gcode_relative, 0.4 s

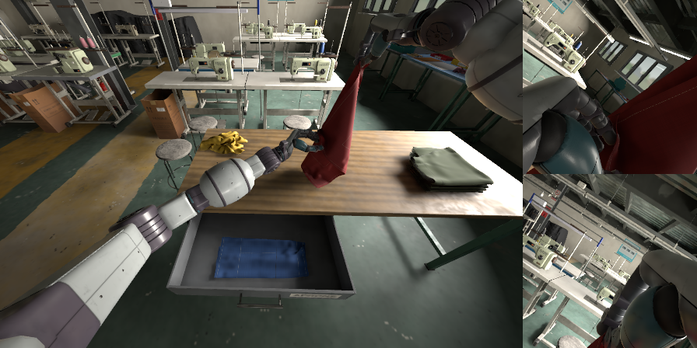R 843 -322 1333, 56 8 -82, 82 10 57, 0, tips 17 51 152, 30 60 154, 3 61 154. L 804 -240 1040, 4 -98 -18, -98 -1 -17, 34, tips 21 -31 153, 30 -85 154, 6 -86 155. Base. Head 0 45. Camera 183 0 1471, 71 0 -71, 0 -100 0

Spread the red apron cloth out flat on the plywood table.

G4 P0
